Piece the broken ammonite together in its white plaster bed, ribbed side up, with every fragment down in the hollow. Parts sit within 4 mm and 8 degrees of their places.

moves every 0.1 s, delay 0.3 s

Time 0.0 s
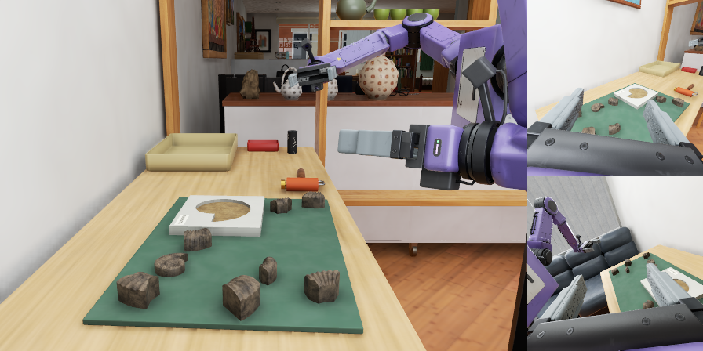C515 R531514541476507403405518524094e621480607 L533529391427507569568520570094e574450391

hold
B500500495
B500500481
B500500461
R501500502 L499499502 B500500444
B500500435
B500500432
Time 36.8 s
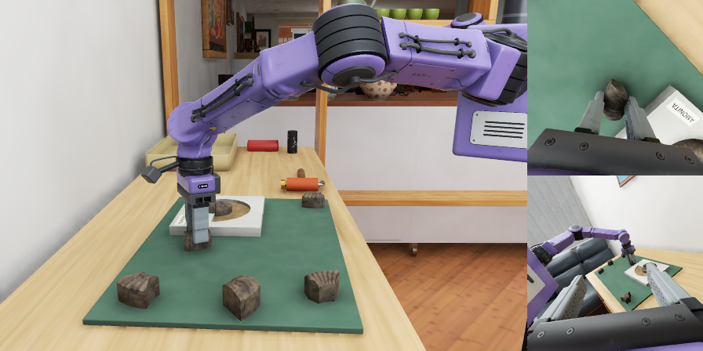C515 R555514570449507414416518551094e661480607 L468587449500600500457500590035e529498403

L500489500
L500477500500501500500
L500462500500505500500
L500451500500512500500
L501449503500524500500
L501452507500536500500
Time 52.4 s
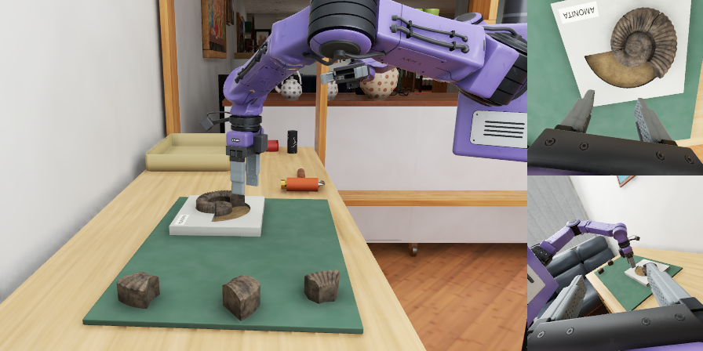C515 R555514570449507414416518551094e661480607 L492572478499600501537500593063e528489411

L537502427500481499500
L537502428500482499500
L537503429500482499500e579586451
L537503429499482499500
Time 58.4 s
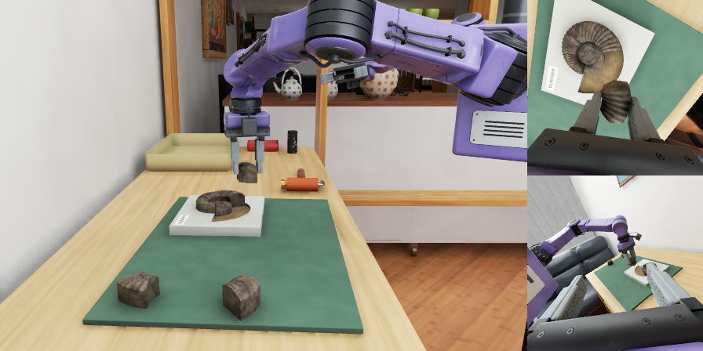C515 R555514571449507414416518552094e661480607 L491565488501600499599499515042e526490415

L499525499
hold
hold
hold
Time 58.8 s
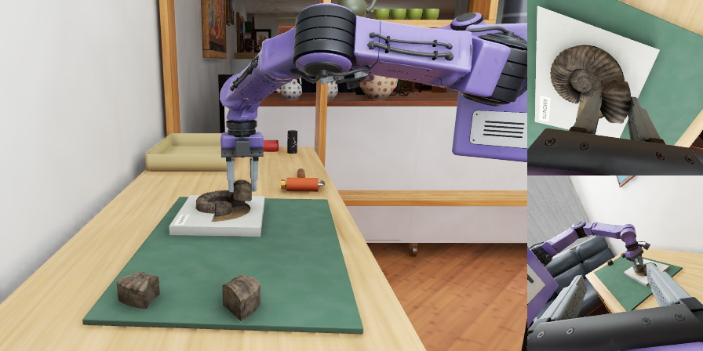C515 R555514570449507414416518551094e661480607 L488578494500600500600500508042e524496422

hold
hold
L499500501500498500500
L498500502500495500500
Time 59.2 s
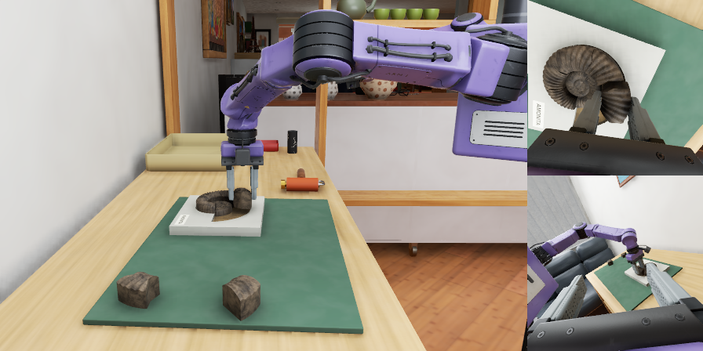C515 R555514570449507414416518551094e661480607 L488581494500600500600500508042e523497423

L496501504500492500500
L496502504500493500500
L497504503500495500500
L499505501
L500506500
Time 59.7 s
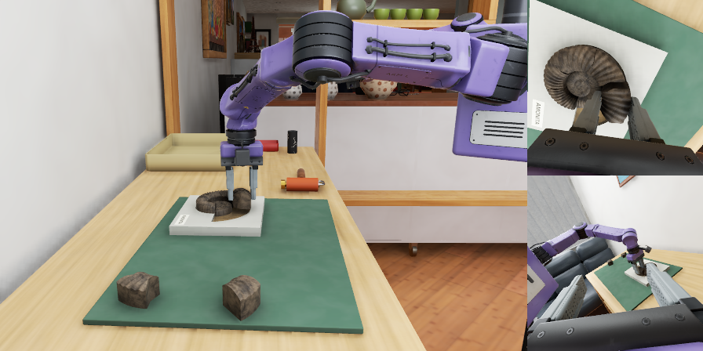C515 R555514570449507414416518551094e661480607 L488581494500600500599500512042e523498424

L501506500
L501505500
L500503500
hold
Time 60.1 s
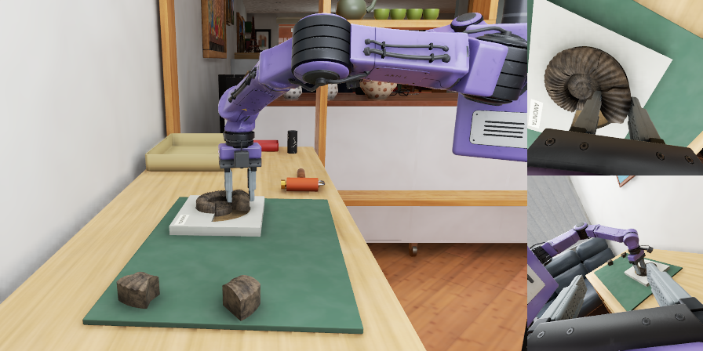C515 R555514571449507414416518551094e661480607 L487583495500600500599500516042e523498425

L500500500
hold
hold
L500500500500500500510
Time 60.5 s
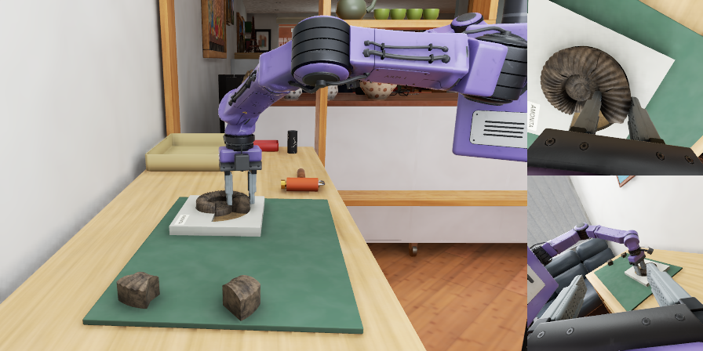C515 R555514570449507414416518551094e661480607 L487584495500600500599500516042e523499425

L500500500500500500509
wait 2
L500498499
L500487499
L499475494
L496466482503497500500e506488473
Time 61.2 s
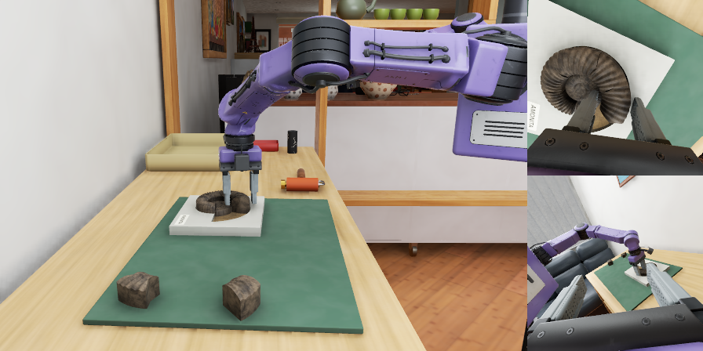C515 R555514570449507414416518551094e661480607 L487584495500600500599500516052e523499425

L492466465505493501515e510492456
L487474448509489502500
L483484437512486503500
L481493432514484504500
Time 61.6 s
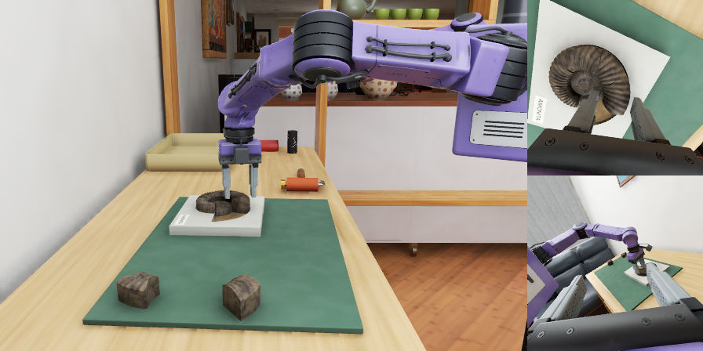C515 R555514571449507414416518551094e661480607 L487579493500600501599500517051e524497423

L481497430515482505500
L481499431516480506500
L481499431516479507500
L480499432516478509500
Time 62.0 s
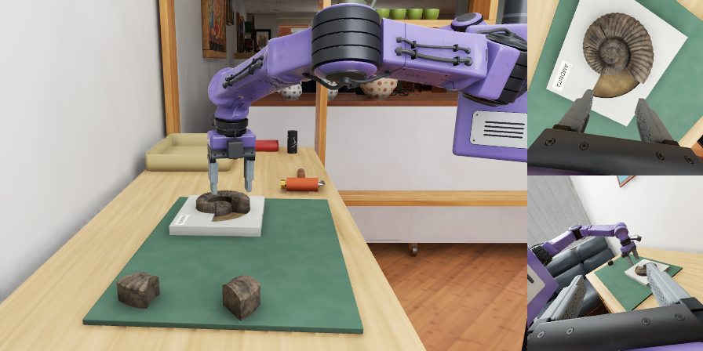C515 R555514570449507414416518551094e661480607 L482572476496599512596500529066e530497402

L479499431516478510500
L479498431515478511500
L479498431515478512500
L479498430513479513500
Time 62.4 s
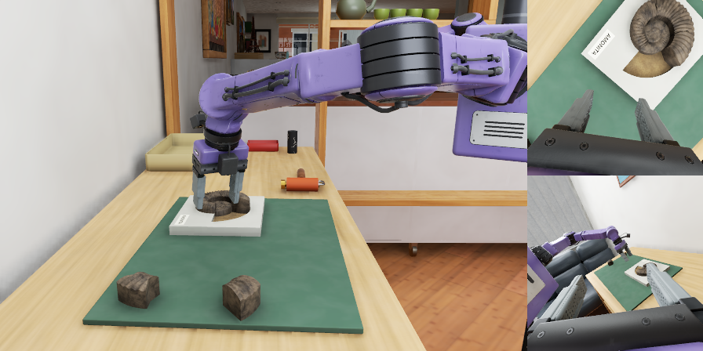C515 R555514570449507414416518551094e661480607 L476572455485595527587500549066e543503382

L479498429513479513500
L478498428511480513500
L478498428510481512500e533514487
L479500432508484511500e526511491
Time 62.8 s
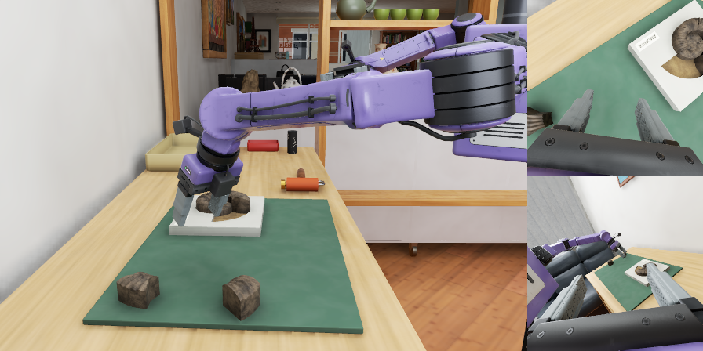C515 R555514570449507414416518551094e661480607 L469571434466587536573500568066e558510370

L480502439506486510500
L480508453504489508500
L481512467503492506500
L486511482
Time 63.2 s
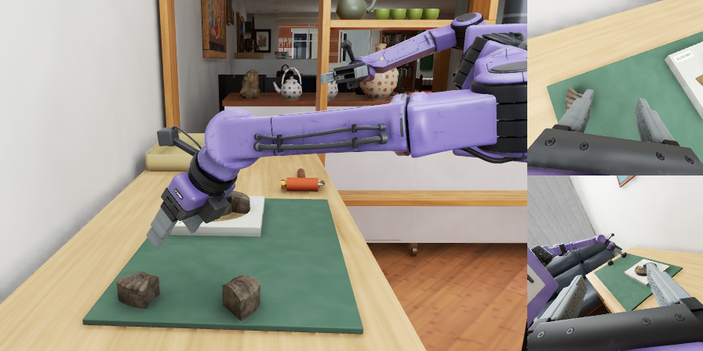C515 R555514570449507414416518551094e661480607 L462571412448577537558500582066e570515365

hold
L497502497500499501500
L500500499
hold
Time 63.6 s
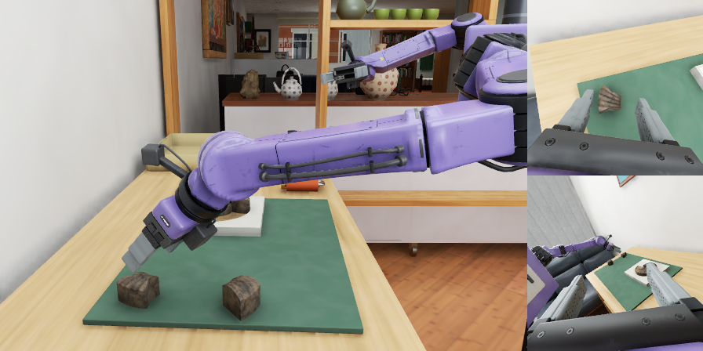C515 R555514570449507414416518551094e661480607 L456573399439571535549500587066e571517365

hold
L495512503
L490523506
L487529508
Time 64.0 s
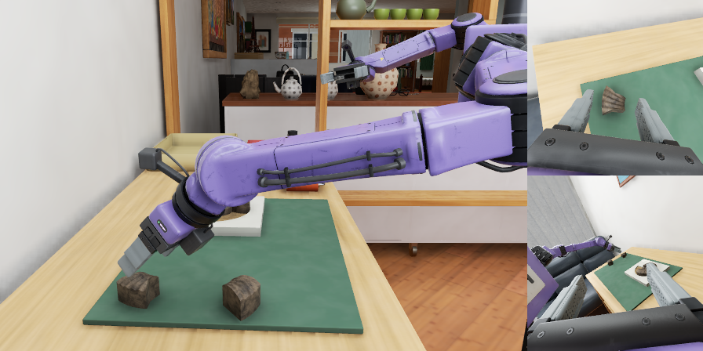C515 R555514570449507414416518551094e661480607 L456574398438571534549500587066e570517365

L487526508
L491518505
hold
hold
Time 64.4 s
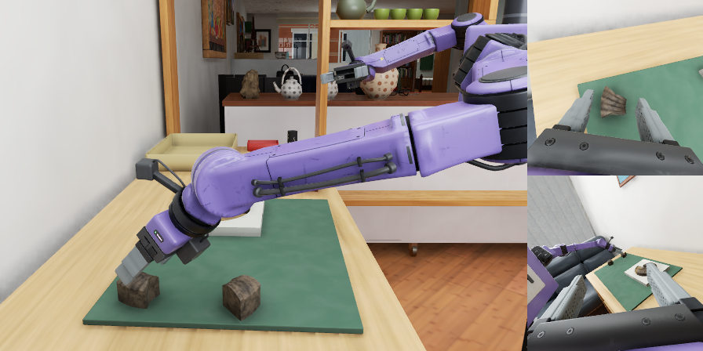C515 R555514570449507414416518551094e661480607 L454579400438571534549500587066e567516367

hold
hold
L500500500500500500460
L500500500500500500460
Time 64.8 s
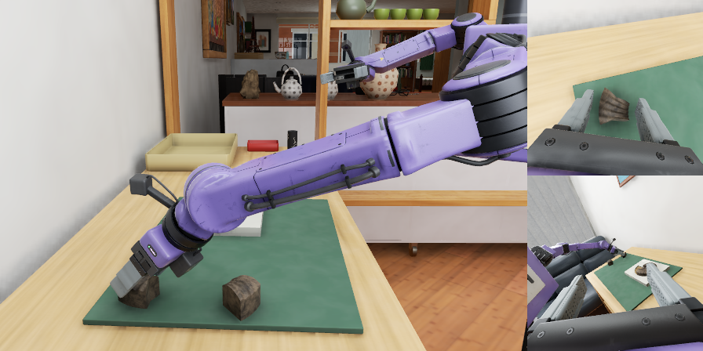C515 R555514570449507414416518551094e661480607 L451584401438571534549500587066e563515368

L500500500500500500460
L500500500500500500490
L500500500500500500490
L500500500500500500490
